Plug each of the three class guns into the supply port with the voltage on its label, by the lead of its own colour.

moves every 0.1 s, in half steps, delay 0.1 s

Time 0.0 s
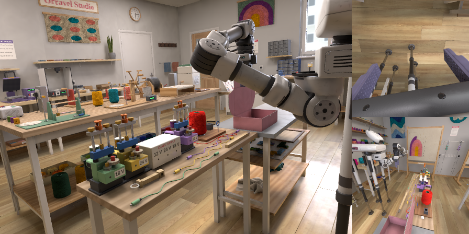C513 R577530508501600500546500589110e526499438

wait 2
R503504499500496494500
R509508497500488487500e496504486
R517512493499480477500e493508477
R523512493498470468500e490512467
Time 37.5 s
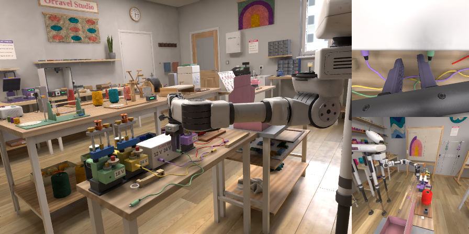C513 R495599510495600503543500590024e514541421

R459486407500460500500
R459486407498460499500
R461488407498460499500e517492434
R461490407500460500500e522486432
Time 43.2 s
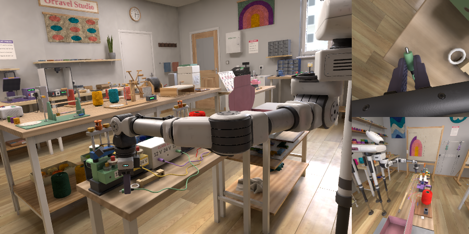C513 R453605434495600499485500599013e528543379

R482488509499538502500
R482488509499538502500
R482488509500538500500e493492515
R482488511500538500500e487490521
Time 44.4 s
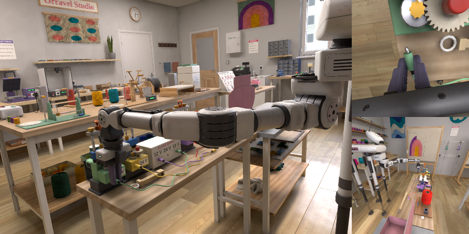C513 R443600440496600503561500579013e522542389

R499500502
hold
hold
R498500514
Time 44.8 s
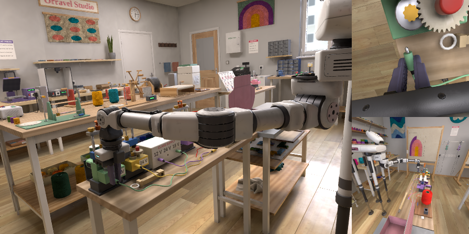C513 R443600440496600504566500575013e522543390

R496500526
R494502525
R491500514
R489500509
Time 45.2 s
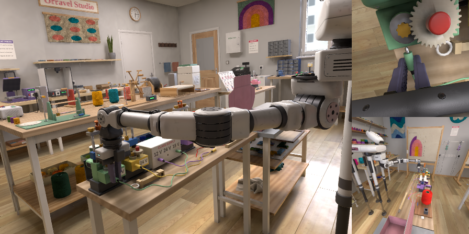C513 R442600444496600504565500576013e521543393

R489500509
R489500509e495494515
R489500509e495492515
R488500511
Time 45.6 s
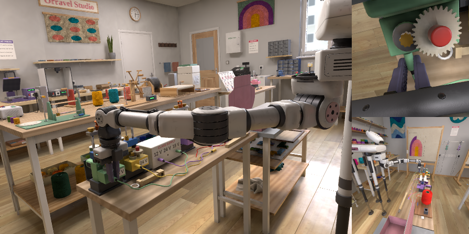C513 R440600446496600503565500576013e520543396

R486500512
hold
hold
R499500504
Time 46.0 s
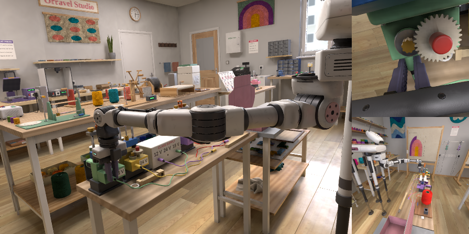C513 R439600447497600503566500575013e519542399

R503500499
R505500497
hold
hold
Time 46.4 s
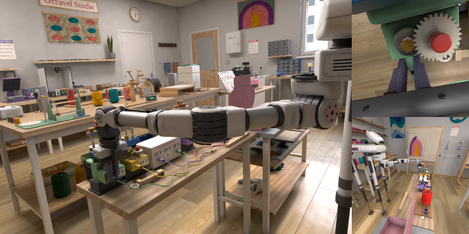C513 R439600447496600504565500576013e519542397

hold
R501500498500502500511
hold
hold
hold
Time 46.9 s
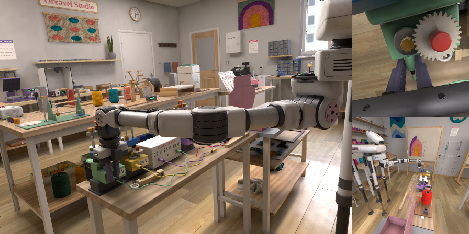C513 R439600446496600504566500575023e519542397

hold
hold
R500492500500504500500
R502478501500512500500
R521468513500520500500
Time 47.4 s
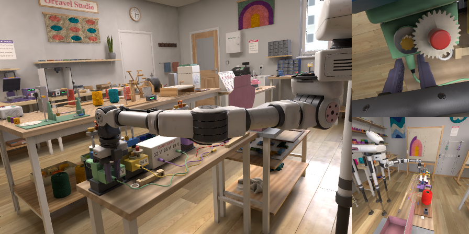C513 R439599446496600504568500574024e519542397

R551470536498528499500
R574478556498532499500e513482473
R585488568500534500500e509484478
R590496572500534500500
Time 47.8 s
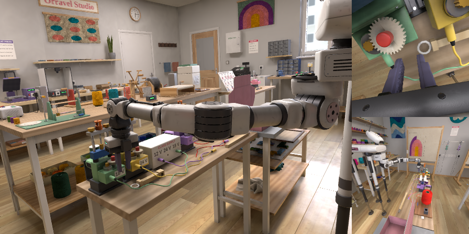C513 R450594454496600504581501559024e521539393

R589500576501534498500
R589504576501534498500e500506500
R588506577501534498500e498498508
R589506576500532500500
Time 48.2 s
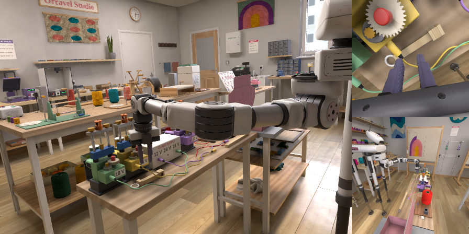C513 R469594469497600505593501537024e522539391

R586506577501532498500
R586508577501534498500e489502528
R586510577501534498500
R586508577500534500500
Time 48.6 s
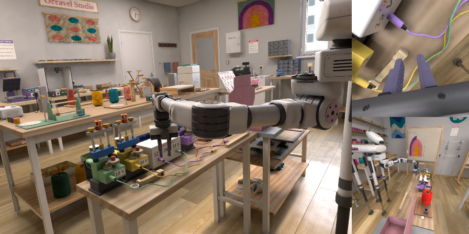C513 R487595485499600505599500515024e520539395

R586510577500534500500
R584510576500534500500e484502554
R584510578501532498500e485502558
R584510578501532498500e486502569
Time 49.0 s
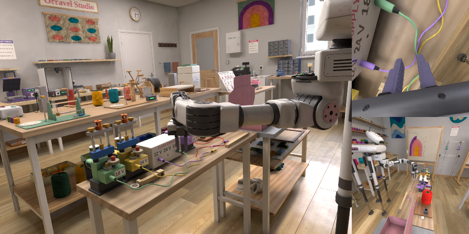C513 R505597500500600505600501490024e517540405

R586514579500534500500e488508570
R584512578500534500500e490506575
R584512578500534500500e494504582
R581512579500532500500e498508590
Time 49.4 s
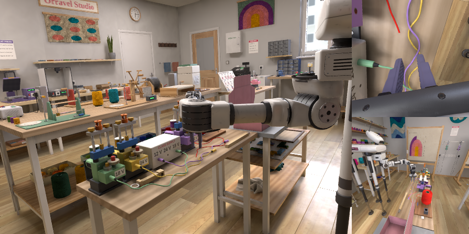C513 R522600516502600505594500467024e514541420

R581514581500532500500e503510594
R575514579503534499500e507510589
R565516572501534498500e510512579
R546510557500530500500e510508564
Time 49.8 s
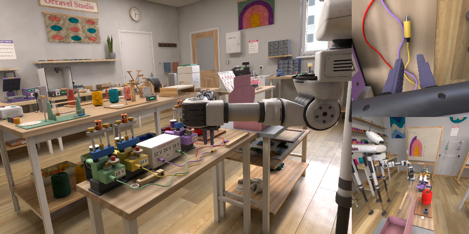C513 R539603532503600504584500445024e515543439

R527512540500524500500e509508543
R510506522502518501500
R501504509
hold
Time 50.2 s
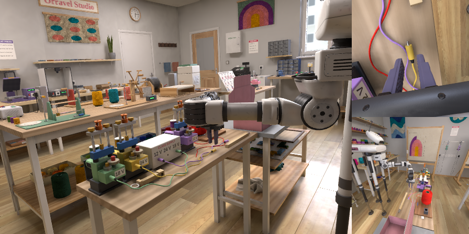C513 R544605539503600504574500433024e517544449

R500500500
hold
R501506498500500500497
R499516497
R499528497
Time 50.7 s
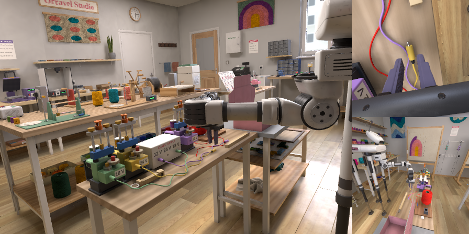C513 R544605539503600504574500433024e517544449

R498536499
R500538500
R500534500
R500526500
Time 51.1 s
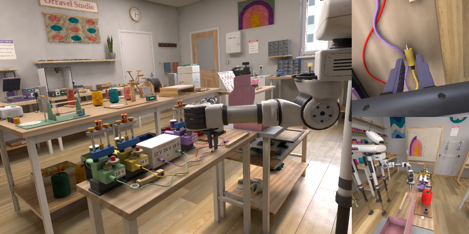C513 R544612539503600504574500433021e517548449

R500516500
R500508500
hold
hold
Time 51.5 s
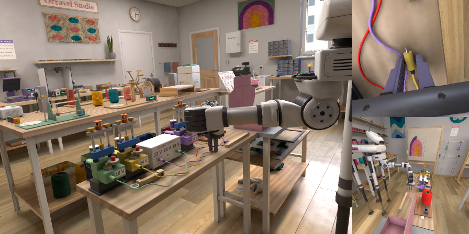C513 R544615539503600504574500433021e517550449

R500500500500498500480
hold
hold
hold
hold
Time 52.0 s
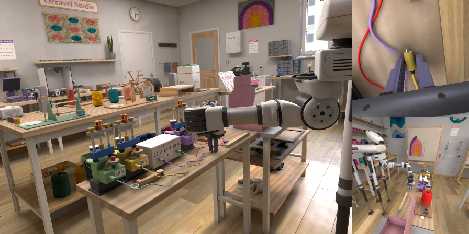C513 R544615539503600504574500433021e517550449

hold
R500502500
Re500494500
hold
